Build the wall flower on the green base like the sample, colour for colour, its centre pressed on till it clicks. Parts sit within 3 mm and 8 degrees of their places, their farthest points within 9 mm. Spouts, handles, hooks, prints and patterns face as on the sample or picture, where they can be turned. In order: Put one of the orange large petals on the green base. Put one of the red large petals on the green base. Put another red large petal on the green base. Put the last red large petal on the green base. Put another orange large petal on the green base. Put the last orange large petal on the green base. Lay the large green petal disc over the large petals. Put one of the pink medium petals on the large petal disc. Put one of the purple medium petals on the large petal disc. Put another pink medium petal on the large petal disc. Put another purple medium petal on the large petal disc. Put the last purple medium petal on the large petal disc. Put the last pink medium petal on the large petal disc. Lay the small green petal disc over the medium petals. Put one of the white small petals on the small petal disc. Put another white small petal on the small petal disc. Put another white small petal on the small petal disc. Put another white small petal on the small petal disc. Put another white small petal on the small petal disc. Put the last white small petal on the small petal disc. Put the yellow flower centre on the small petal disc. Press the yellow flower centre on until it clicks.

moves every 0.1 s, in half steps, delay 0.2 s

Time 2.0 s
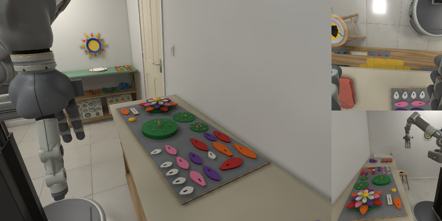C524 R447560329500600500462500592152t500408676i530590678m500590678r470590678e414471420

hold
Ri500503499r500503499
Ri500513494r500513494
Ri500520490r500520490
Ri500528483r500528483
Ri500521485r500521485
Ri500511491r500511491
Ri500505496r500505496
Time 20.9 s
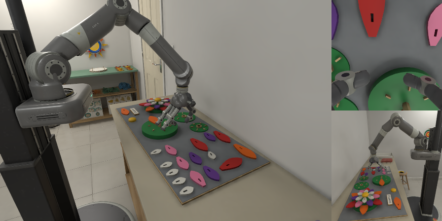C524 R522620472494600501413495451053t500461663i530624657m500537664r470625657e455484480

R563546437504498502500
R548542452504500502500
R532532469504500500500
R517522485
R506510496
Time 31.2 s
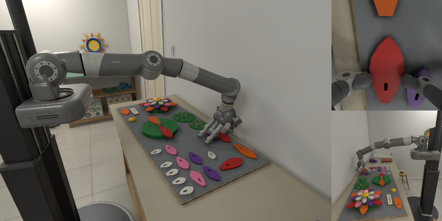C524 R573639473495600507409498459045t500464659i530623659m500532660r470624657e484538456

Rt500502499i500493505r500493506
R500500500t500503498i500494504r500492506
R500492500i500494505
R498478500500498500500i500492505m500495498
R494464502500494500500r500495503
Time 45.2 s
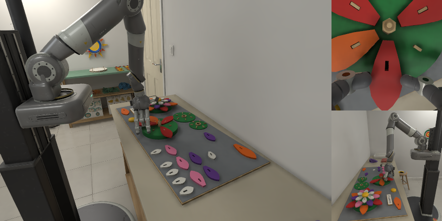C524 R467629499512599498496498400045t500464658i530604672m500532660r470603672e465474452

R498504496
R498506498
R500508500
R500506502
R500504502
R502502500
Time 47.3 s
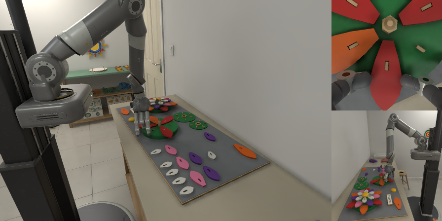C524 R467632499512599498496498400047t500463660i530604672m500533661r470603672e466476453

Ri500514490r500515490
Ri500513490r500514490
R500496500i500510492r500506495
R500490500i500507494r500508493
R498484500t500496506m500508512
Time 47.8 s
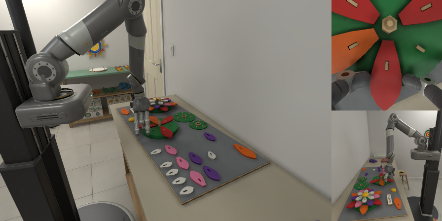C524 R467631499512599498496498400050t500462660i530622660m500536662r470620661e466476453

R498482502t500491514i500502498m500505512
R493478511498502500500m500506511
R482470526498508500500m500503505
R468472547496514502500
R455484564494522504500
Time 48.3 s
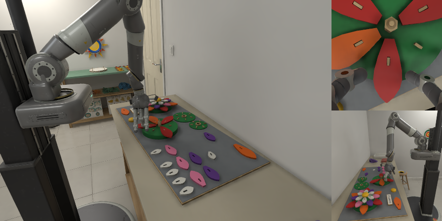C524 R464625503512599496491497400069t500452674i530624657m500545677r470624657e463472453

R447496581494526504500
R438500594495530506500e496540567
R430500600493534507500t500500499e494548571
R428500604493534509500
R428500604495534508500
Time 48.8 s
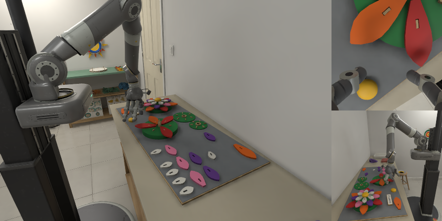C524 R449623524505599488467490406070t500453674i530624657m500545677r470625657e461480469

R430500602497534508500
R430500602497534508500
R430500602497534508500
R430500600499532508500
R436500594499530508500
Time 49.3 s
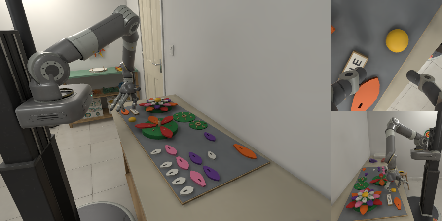C524 R427623555491598483437481425070t500452674i530624657m500545677r470625657e454495489

R445500581499526508500
R457502564501520506500
R470500545502514504500
R482498526502510504500
R491498513
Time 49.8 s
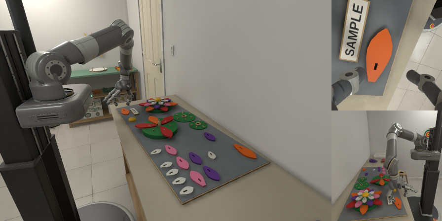C524 R415624573482597484425476439070t500452674i530624657m500545677r470625657e444506501

hold
hold
hold
R502500500
hold
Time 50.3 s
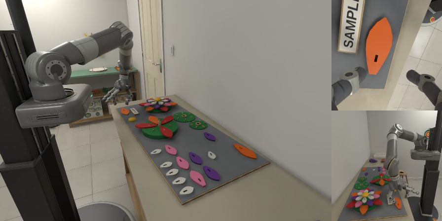C524 R414623575481597485424476440070t500452674i530624657m500545677r470625657e444507501

R500506500
R502516500
R502524500
R500524500500502500500
R500522500
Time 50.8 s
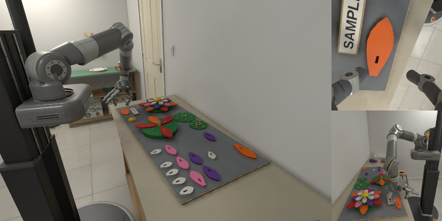C524 R414627575481597485424476440070t500452674i530624657m500545677r470625657e444509502

R500520500
R500516500
R500512500
R498508496
R498504494
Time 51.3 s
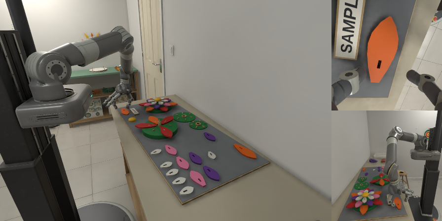C524 R414632575481597485423476441070t500452674i530624657m500545677r470625657e444512503

R497502490
R495500484e511494491
R492500481e513496491
R492500479
R492500479
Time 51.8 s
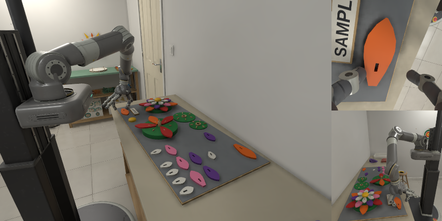C524 R413632571481597485423476441070t500452674i530624657m500545677r470625657e446511502

R490500481t500500501
R493500483
R497500488
R499500492
Rt500501500
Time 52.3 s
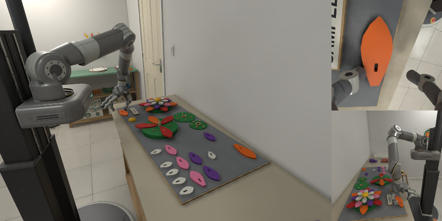C524 R411632567481597486423476441071t500452675i530624657m500545677r470625657e447508500

hold
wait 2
R504498496504500496500t500505493m500495493
R507496493507502491500
R517496491513504483500t500504493m500496493
R525500486516504477500t500504493m500497493
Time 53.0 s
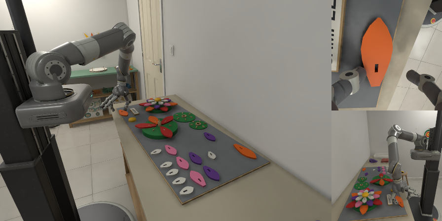C524 R411632566483598487423479440064t500455672i530624657m500542673r470625657e447506499

R521504486514504479500t500503498m500499500r500499501
R515506489511502485500t500502501i500494505m500496500r500495504
R509508493507500491500t500500499i500501500m500499498r500500499
Rt500500501i500501500m500499499r500501499
R500502500t500501501i500497503m500497498r500497503
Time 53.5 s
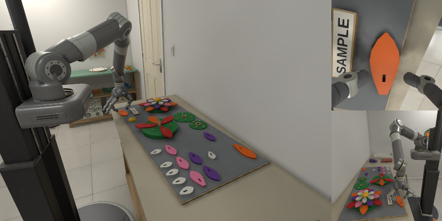C524 R417633564500600499419499442054t500460666i530622659m500537668r470622660e444496497

Rt500500497i500501499m500501498r500502499
Rt500501498i500500499m500499499r500499500
Rt500499497i500504496m500502499r500503497
Ri500505496r500502498
R500508498t500499499i500505496
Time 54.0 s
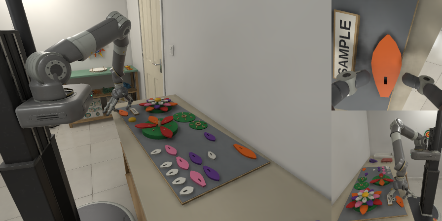C524 R417634564500600500419500441052t500461663i530620661m500536665r470623659e444496497

R498516498
R498520500
R500518500
R502512498
R500508498t500502497m500497495
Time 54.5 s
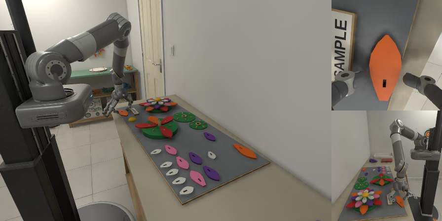C524 R417637564500600500419500441053t500460662i530624658m500537665r470625657e443499499

R500506500t500505495m500496495
R500504500m500496496
R502502500t500503498m500496499
R502500500t500499502i500501499m500499499r500499501
R502498500t500500503i500498502m500496499r500494505
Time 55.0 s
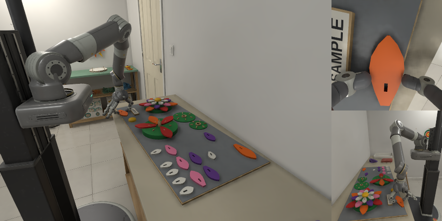C524 R417639564500600500419500441046t500464658i530623658m500533660r470625657e443500499

Ri500495504r500493506
Rt500502499i500493505m500496499r500492506
Ri500494505r500492506
Ri500498502m500496499r500492506
R502492500r500492505
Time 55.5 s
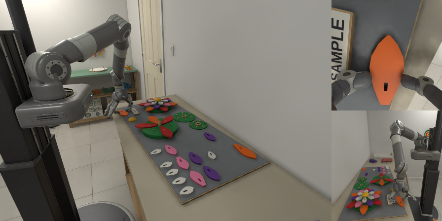C524 R417639564500600500419501441045t500464659i530614666m500532660r470617663e443499499

R502478498r500492505
R503460492500504502500i500499500r500493504
R511446485500508502500
R522440470500512502500t500502498i500497502
R532440455498518502500i500494504
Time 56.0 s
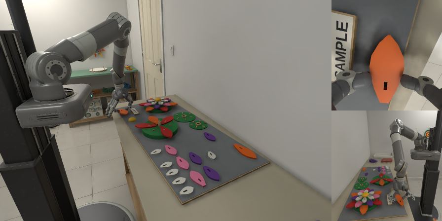C524 R418631562500600500417500444044t500464659i530612667m500532660r470605671e445493495

R545446436498526504500
R556456423500532504500
R565474410500536504500
R570488402501540506500
R572496398501542506500
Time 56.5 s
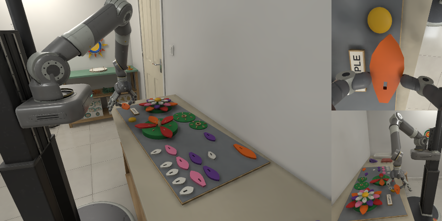C524 R430618546497600501407498464045t500464658i530607671m500532660r470604671e452477477

R572500398501542506500
R572500398501540506500
R572500398502540504500
R572500398502542504500
R570500400502542504500
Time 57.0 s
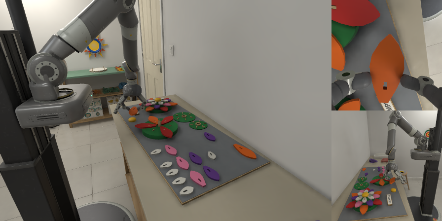C524 R451618515493600506400493507045t500464658i530606671m500532660r470604671e459468454

R570504400502540504500
R566510404502538504500
R557520417502532502500
R548532432502528502500
R536538449502522500500
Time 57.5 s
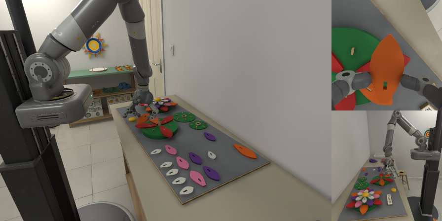C524 R468619491493599511409489540045t500464658i530606671m500532660r470604671e463466433

R527538464500514500500
R514530479500508500500
R505522490
R502510498
hold
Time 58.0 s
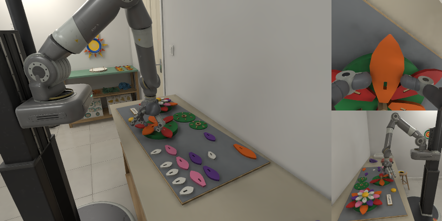C524 R476629480494599514416487553045t500464658i530606671m500532660r470604671e468471431

hold
hold
R502500502500496500500
R504502504500494500500
R504502502500496500500
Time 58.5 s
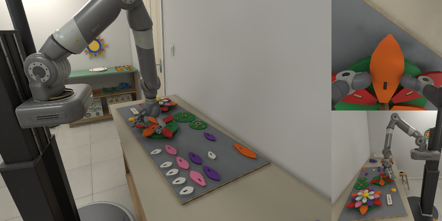C524 R476629480494599513415488552045t500464658i530606671m500532660r470604671e468471431

R502502500
R500504500
R500506500
R498506502
R496504502
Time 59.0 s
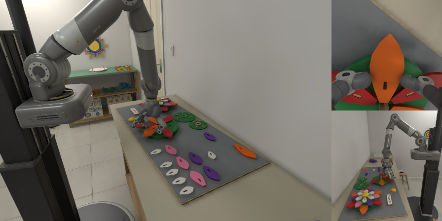C524 R477631481494599513415488551045t500464658i530606671m500532660r470604671e469472431

R498502502
R500502502
R502502500
R500502498
R500502498
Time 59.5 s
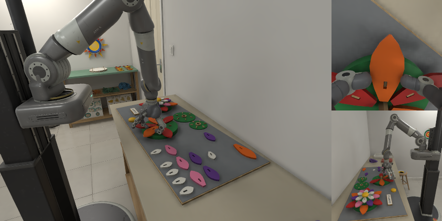C524 R477631481494599513415488551045t500464658i530606671m500532660r470604671e469473432

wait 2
Rt500501500i500499500
R500500500i500499500m500499500
Rt500499501i500501500m500501500
Rt500498504m500502500
hold
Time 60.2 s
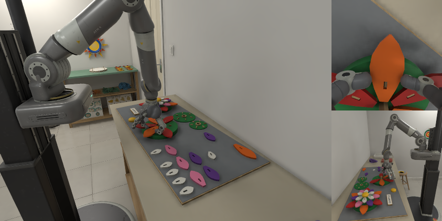C524 R477631481494599513415488551045t500464658i530607671m500532660r470604671e470473432

Rt500499501i500508494m500503502r500510494
R500498500i500512491r500514491
R500492500i500513490r500516489
R500488500i500510492r500511492
R508488497502500500500i500506495r500507494
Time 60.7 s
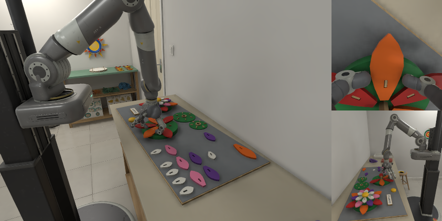C524 R477630481494599513415488551050t500462660i530619662m500536662r470619662e469473432

R519488492502502500500t500504498i500504496m500496498
R537486487504504498500t500512498m500488498r500502498
R553482484506506498500
R574480474506510496500m500494499
R592482468508512495500t500502499
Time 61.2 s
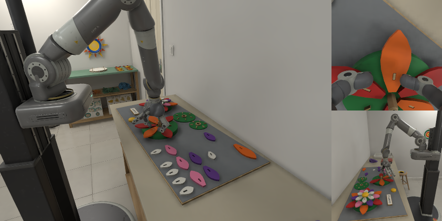C524 R484627478495599516416487553033t500470659i530624657m500527660r470622660e469472423

R605486465510514495500t500502499i500497503m500497499r500501499
R615492462509516493500t500501500i500501500m500497500r500503497
R617496460509516491500t500499500i500500501m500498500r500502498
R617498460509514491500t500501499i500495504m500496499r500499500
R617500460509514491500t500500499i500499500m500499500r500503497
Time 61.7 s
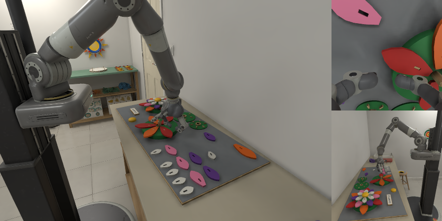C524 R514623469503597524423487563026t500474658i530625657m500523660r470621660e472479404

R617502462509516491500t500502499i500499501m500496499r500502498
R615502462509516489500t500501501m500501501r500507494
R617502462509514489500t500501501i500505496m500502501
R617504460509514489500i500505495r500505496
R617510460507516489500r500503497
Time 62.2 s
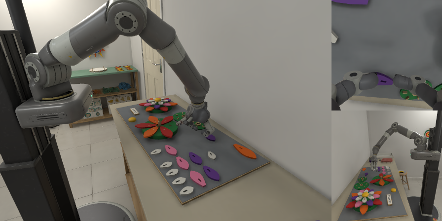C524 R550624457515594532432487572023t500475658i530621660m500522660r470623658e477494392

R617514462507516489500i500504496r500501499
R615516464507516487500i500503497
R615520462507516487500i500503497
R611520465507514487500i500503497
R600520472505512490500i500503497
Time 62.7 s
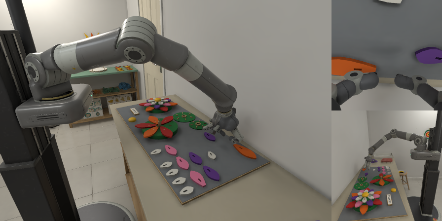C524 R582628446528589535442487581024t500475658i530620661m500522660r470625657e483514390

R584520477503512490500i500503497
R565518483503510492500i500503497
R547514488501506494500i500506495
R528510496499504494500
R514506499i500505496
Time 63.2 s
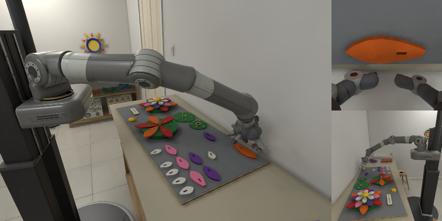C524 R601633440536586535448487585024t500475658i530620661m500522660r470625657e487533398

Ri500503497
hold
R500500502
hold
hold
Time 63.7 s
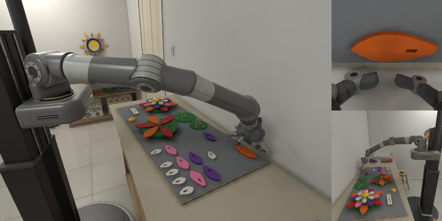C524 R602633440538586535449488585024t500475658i530625657m500522660r470625657e487535399

hold
R500506500
R500514500502500500500
R498518500
R500518500
R500514500
R498510502
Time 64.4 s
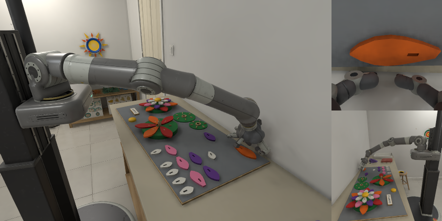C524 R602636440538586535449488585024t500475658i530625657m500522660r470625657e487538399

R496506498
R490504495
R483500489
R477500488
R471500484
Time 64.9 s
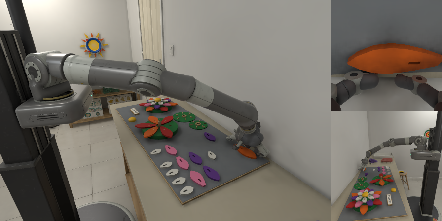C524 R600638439538586535449488585024t500475658i530625657m500522660r470625657e486537397

R469500485
R466502483
R466502483
R469502485
R475502486
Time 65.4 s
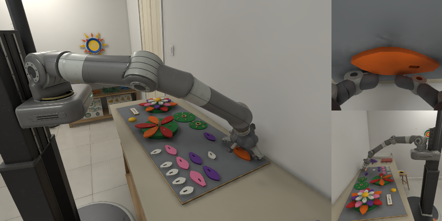C524 R591638435538585535449488585024t500475658i530625657m500522660r470625657e483529387

R481502492
R487500493
R494500497
hold
hold
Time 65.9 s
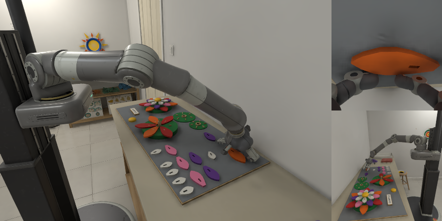C524 R587638432538586535449488585024t500475658i530625657m500523660r470625657e481526383

R500494500t500492500m500509500
R498486500498504502500t500486504m500519505e500488500
R498474502496512504500t500487503m500516504e505468514
R496468502495520508500m500508503
R494468504493532515500t500496501m500500501
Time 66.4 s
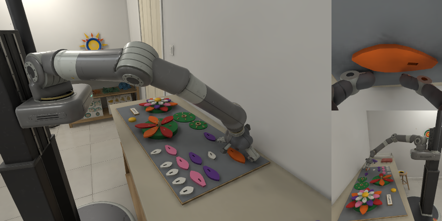C524 R586636432538587533453488587049t500465660i530625657m500537664r470625657e481522384

R492474505494542519500
R492484505492550523500
R492492503492558527500
R492496505494560529500
R490498503499560530500
